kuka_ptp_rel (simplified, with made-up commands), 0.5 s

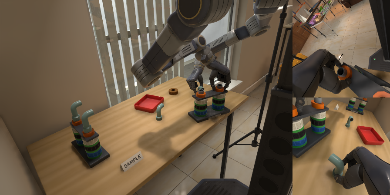R joints 59 58 -114 68 113 -63 -75, 366 -198 28, -36 6 -93, 17 99 0, 9, tips 15 30 124, 16 62 126, 7 45 63, -10 42 57, -21 41 52. L joints 0 45 -84 90 75 -72 -58, 205 -132 130, 0 -1 -100, 76 64 0, 19, tips 22 -22 124, 14 -69 125, 6 -44 63, -10 -41 57, -22 -41 52. Torso joints 656. Base. Camera -208 634 534, 70 -54 -46, -65 -76 -9

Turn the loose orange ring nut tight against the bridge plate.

R: GRIP(0.0)
L: PTP_REL {A1 -12.29, A2 6.72, A3 3.92, A4 -12.28, A5 11.89, A6 -11.18, A7 -24.19}
L: GRIP(4.7)
L: SET_thumb({thumb_x -3.3, thumb_y 0.3, thumb_z 0.7})
L: SET_index({index_x 0.9, index_y 1.5, index_z -0.8})
L: SET_middle({middle_x 0.0, middle_y -1.0, middle_z -1.4})
L: SET_ring({ring_x 0.2, ring_y -1.8, ring_z -0.7})
L: SET_little({little_x -0.4, little_y -1.4, little_z -1.2})
